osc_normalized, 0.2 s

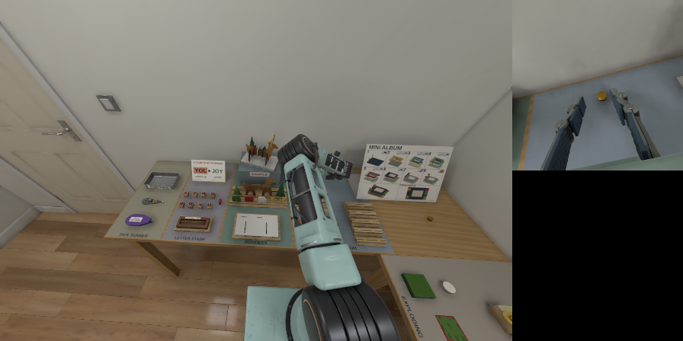R 737 -209 67, 71 0 -71, 0 -100 0, 50. Base. Camera 1 139 780, 71 3 -71, 5 -100 0

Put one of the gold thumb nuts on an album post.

[0.046, -0.016, -0.069, 0.000, 0.000, 0.000, 0.48, 0.000, 0.000, 0.000]
